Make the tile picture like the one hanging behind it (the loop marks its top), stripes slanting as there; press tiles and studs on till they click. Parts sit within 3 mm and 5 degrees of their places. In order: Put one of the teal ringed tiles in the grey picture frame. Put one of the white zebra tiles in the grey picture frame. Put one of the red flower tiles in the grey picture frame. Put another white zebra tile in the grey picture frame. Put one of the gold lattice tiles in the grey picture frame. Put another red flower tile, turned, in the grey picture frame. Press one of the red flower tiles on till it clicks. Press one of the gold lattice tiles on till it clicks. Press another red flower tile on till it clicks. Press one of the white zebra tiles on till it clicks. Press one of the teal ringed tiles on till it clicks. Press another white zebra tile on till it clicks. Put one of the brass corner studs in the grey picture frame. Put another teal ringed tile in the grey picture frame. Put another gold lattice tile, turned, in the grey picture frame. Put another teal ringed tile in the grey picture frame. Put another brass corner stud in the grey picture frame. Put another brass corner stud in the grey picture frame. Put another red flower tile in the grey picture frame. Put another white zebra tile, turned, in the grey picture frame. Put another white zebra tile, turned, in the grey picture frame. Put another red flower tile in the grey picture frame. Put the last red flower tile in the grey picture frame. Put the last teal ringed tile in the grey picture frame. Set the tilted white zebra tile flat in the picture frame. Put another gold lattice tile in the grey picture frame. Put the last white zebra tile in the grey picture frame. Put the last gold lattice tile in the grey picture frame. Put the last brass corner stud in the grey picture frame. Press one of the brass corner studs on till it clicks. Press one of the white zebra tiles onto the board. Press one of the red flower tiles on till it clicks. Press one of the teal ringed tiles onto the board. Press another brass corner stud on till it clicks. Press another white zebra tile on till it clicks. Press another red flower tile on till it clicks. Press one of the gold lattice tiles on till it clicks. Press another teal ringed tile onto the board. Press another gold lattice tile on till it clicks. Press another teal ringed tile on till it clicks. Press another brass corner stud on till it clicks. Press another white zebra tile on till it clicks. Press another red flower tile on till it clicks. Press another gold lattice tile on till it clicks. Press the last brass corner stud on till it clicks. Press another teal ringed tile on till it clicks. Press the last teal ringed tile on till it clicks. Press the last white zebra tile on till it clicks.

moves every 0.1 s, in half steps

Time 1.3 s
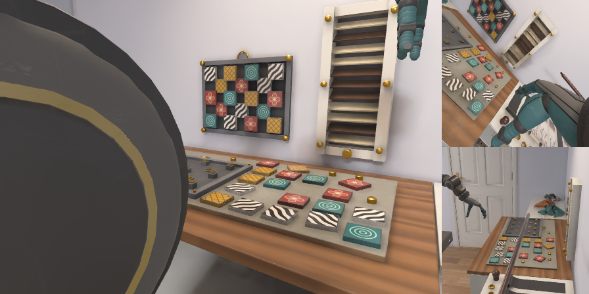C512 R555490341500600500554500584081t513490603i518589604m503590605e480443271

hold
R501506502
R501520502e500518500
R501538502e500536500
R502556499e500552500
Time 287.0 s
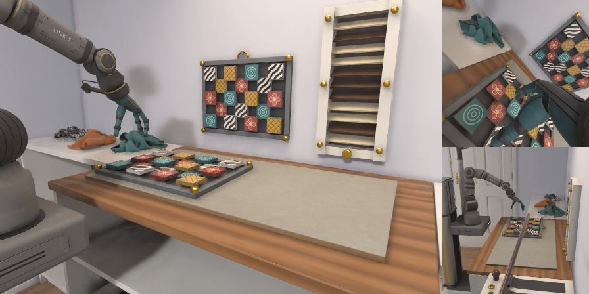C512 R433533461497600493555508583081t513489603i518588605m504589605e383459380

R533430372509500496500
R539436380508500498500
R542446396507500497500
R534462427e479512459
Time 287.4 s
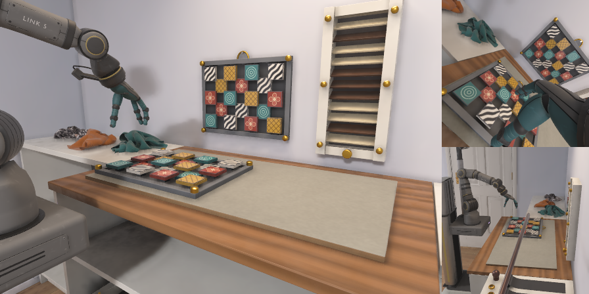C512 R438524444499600498555503584081t513489603i518588605m504589605e371462369

R523478456502500499500
hold
hold
hold
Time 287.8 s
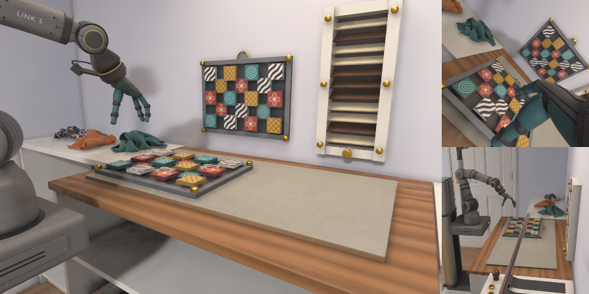C512 R440522440499600498555502584081t513489603i518588605m504589605e370463366

hold
hold
hold
hold
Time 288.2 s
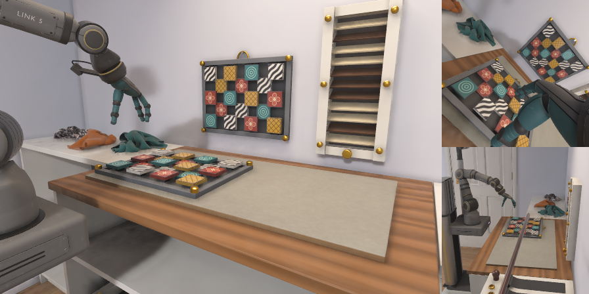C512 R440522440499600498555502584081t513489603i518588605m504589605e370463366

hold
hold
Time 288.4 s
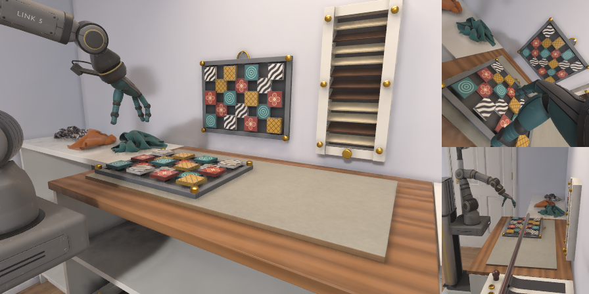C512 R440522440499600498555502584081t513489603i518588605m504589605e370463366

hold
hold
hold
hold
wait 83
done
